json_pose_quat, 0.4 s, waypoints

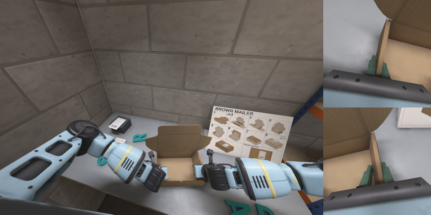R 413 -162 37, 56 9 -82, 15 -99 -1, 27. L 375 72 24, 51 7 -86, 15 -99 1, 9. Base. Camera 94 10 660, 81 9 -58, 11 -99 0
{"right": {"position": [0.413, -0.162, 0.037], "rotation": [0.027, -0.953, -0.070, -0.295], "gripper": 0.027}, "left": {"position": [0.375, 0.072, 0.024], "rotation": [0.016, -0.961, -0.072, -0.266], "gripper": 0.009}, "base": [0.000, 0.000, 0.000]}

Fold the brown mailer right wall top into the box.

{"right": {"position": [0.415, -0.175, 0.032], "rotation": [0.023, -0.950, -0.074, -0.302], "gripper": 0.013}, "left": {"position": [0.376, 0.071, 0.021], "rotation": [0.012, -0.958, -0.074, -0.278], "gripper": 0.000}}
